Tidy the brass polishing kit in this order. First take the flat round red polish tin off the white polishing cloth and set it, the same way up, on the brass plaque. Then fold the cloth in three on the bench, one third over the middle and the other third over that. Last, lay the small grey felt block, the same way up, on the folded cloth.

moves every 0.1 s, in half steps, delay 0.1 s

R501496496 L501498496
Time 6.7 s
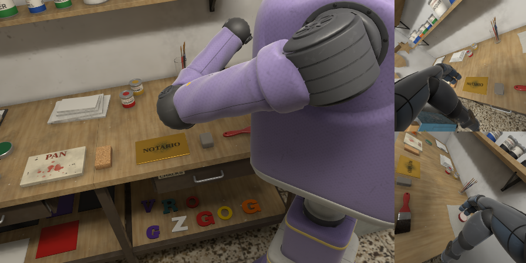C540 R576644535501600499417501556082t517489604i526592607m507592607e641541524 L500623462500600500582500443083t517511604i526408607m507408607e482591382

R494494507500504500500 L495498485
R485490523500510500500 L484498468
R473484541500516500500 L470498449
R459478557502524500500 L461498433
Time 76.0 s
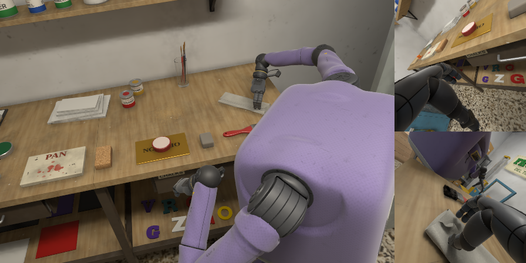C540 R553712547492597477466476409039t517513605i526568607m507568607e614651536 L475712420500600500583500444083t517511604i526408607m507408607e479698338

R505494475
R504494477
R504496477
R506496478
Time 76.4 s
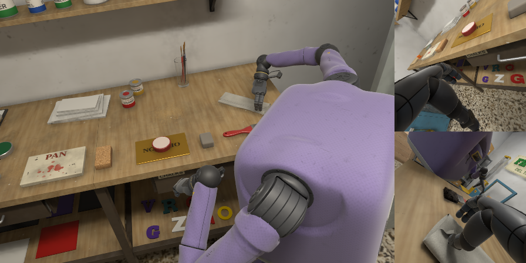C540 R554712543492597477466476409039t517513605i526568607m507568607e617650536 L475712420500600500583500444083t517511604i526408607m507408607e479698338

R506496478
R506496478
R504496477
R505494475
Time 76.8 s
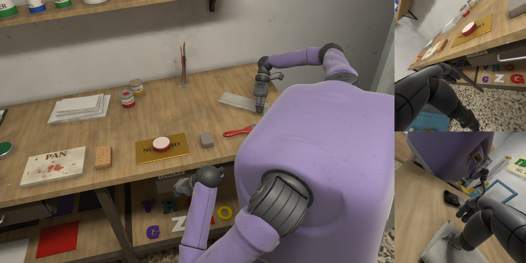C540 R555711538492597477466476409039t517513605i526568607m507568607e621649535 L475712420500600500583500444083t517511604i526408607m507408607e479698338

R505490475
R506484478
R501468487
R497454494
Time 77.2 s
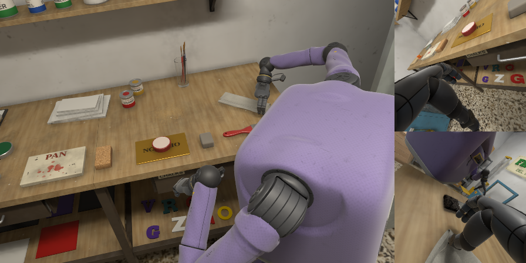C540 R556710534492597477466476409039t517513605i526568607m507568607e624648534 L475712420500600500583500444083t517511604i526408607m507408607e479698338

R495452497e499484502
R497460498
R498476499
hold
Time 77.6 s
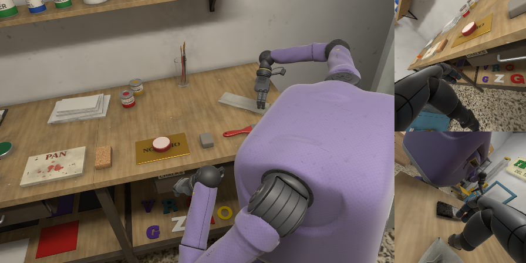C540 R554700534492597478466476409039t517513605i526568607m507568607e625645534 L475712420500600500583500444083t517511604i526408607m507408607e479698338

hold
R483496486501508498500t500494500i500506500m500506500
R462494474504518498500t500482500i500517500m500517500
R442492460505526496500t500481500i500518500m500518500
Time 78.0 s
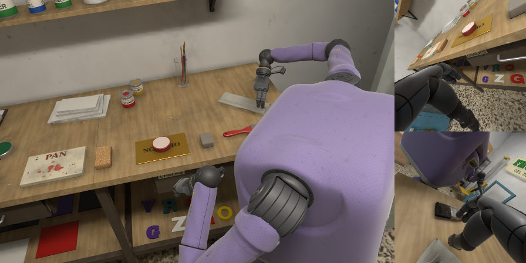C540 R553700533492597478463476410041t517512605i526569607m507569607e625645534 L475712420500600500583500444083t517511604i526408607m507408607e479698338

R428490449506534494500
R417488443506538494500
R415488442506540494500t500499500
R414488441506540494500e457490510
